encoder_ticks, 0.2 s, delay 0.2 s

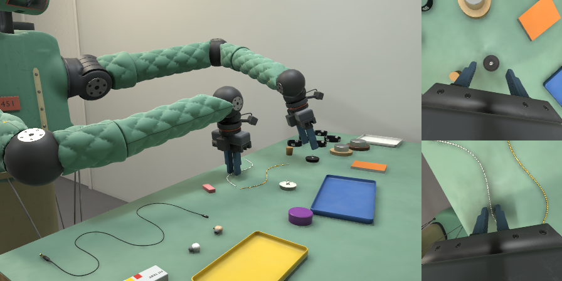R joints 76 -13 -80 79 -106 91 -7, 618 448 13, -2 15 -99, 99 11 0, 17. L joints -29 102 20 104 -103 74 -100, 686 726 63, 19 29 -94, 84 -54 0, 66. Torso joints 521. Camera 1353 -263 349, -74 63 -23, 65 76 -1
2910,1898,1139,2948,844,3084,1972,17,1723,3205,2273,3226,874,2888,913,66,521

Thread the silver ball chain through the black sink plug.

2909,1897,1138,2946,844,3084,1971,0,1722,3206,2273,3225,875,2887,912,66,521
